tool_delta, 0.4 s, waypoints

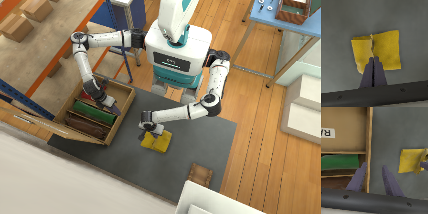R -283 1020 424, 22 97 -9, 86 -24 -45, 43. L -49 1103 302, 12 99 -5, -93 13 35, 2. Base. Camera 1983, -2 91 41, 100 2 0

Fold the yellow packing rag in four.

R500500500 L500523516507500500498 B500500500
